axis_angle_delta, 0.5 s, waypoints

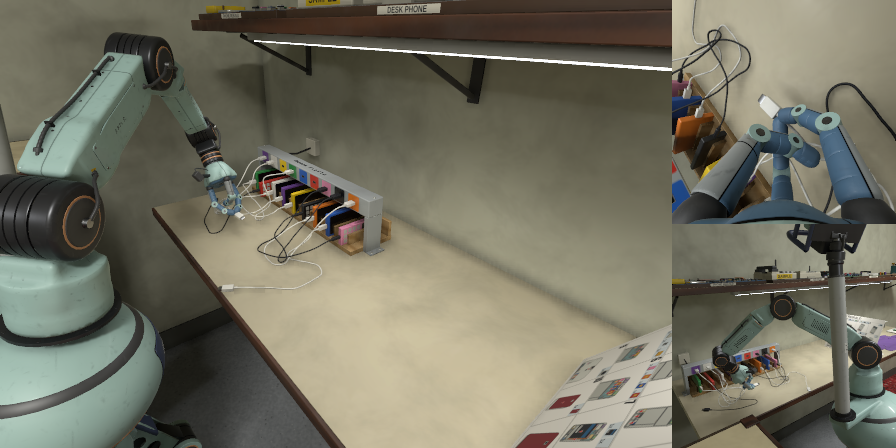R 389 305 56, 4 -59 -81, -8 81 -59, 11, tips 0 29 103, 5 -2 141, -6 -2 142. Base. Camera 7 -655 536, 55 70 -46, 79 -62 1

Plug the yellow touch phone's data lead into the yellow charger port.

position: 0.5 3.0 6.1; rotation: -0.02 0.11 0.99 34.5; gripper: 1.2; thumb: 0.0 0.1 0.0; index: -1.0 -0.1 -0.6; middle: 1.1 -0.2 -0.6
base: 0.0 0.0 0.0
